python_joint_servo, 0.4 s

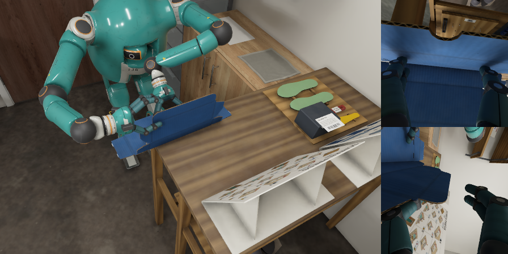R joints 83 55 -23 64 138 -79 -83, 626 -139 1053, 1 99 -12, -26 12 96, 72, tips 0 -44 146, 12 45 147, -12 45 147. L joints 125 33 -97 117 42 -90 33, 536 -30 879, 80 1 -60, -5 100 -5, 126, tips 0 75 145, 12 -75 146, -12 -74 147. Torso joints 377. Base. Camera 1221 -403 1716, -56 37 -74, 49 87 7
right.servo_j([1.450, 0.957, -0.404, 1.119, 2.410, -1.372, -1.448])
right.gripper.move(0.072)
right.move_thumb(0.000, -0.044, 0.146)
right.move_index(0.012, 0.045, 0.147)
right.move_middle(-0.012, 0.045, 0.147)
left.servo_j([2.189, 0.582, -1.695, 2.035, 0.736, -1.578, 0.576])
left.gripper.move(0.126)
left.move_thumb(0.000, 0.075, 0.145)
left.move_index(0.012, -0.075, 0.146)
left.move_middle(-0.012, -0.074, 0.147)
torso.move(0.377)
base.move(0.000, 0.000, 0.000)

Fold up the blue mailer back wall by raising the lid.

right.servo_j([1.359, 1.063, -0.430, 1.390, 2.426, -1.402, -1.282])
right.gripper.move(0.073)
right.move_thumb(0.000, -0.045, 0.146)
right.move_index(0.012, 0.046, 0.147)
right.move_middle(-0.012, 0.046, 0.147)
left.servo_j([2.176, 0.578, -1.696, 2.026, 0.741, -1.568, 0.587])
left.gripper.move(0.117)
left.move_thumb(0.000, 0.070, 0.147)
left.move_index(0.012, -0.069, 0.148)
